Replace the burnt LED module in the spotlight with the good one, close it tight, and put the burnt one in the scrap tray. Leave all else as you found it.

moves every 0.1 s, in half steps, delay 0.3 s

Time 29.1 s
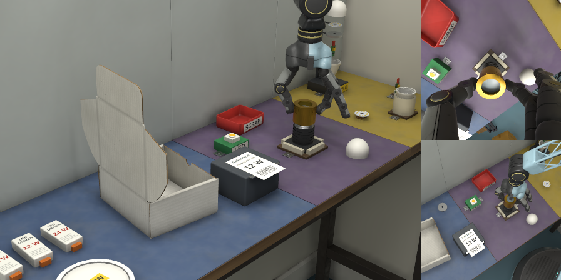C526 R561672662501600500600499495050t500462676i530598676m500536677r470599675e649527665

R471448470500522500500t500510498m500484497e508510518
R445474442500542500500t500508498i500500499m500486497e462518520
R432512427500550500500t500508499m500488498e428532532
R436540433500548500500t500506499i500499500m500489498e414546544
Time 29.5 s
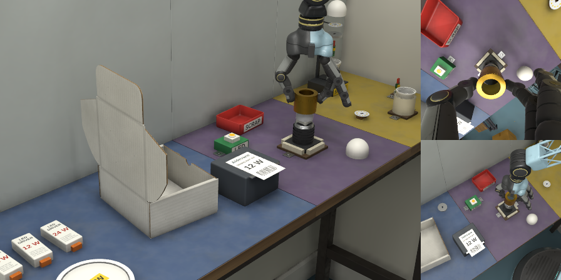C526 R561661661500600500600500493051t500462676i530598676m500536678r470599675e656529669

R449564444500548500500i500497501m500490498e410552545
R457576451499548502500e411540519
R467582464499550502500i500498501r500500499
R477582476499552502500t500506499
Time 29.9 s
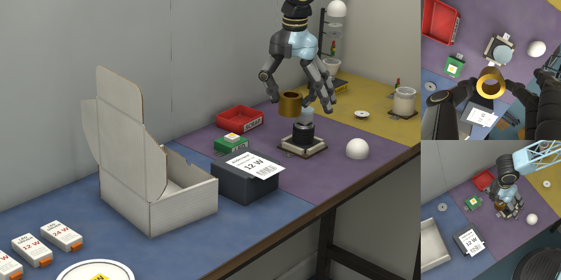C526 R547665648501600500591499459052t500461676i530597675m500537678r470599675e639537677

R488576487499554502500i500501500m500491498
R496564494499554502500i500501499r500498501
R499548497502544501500
R501534498
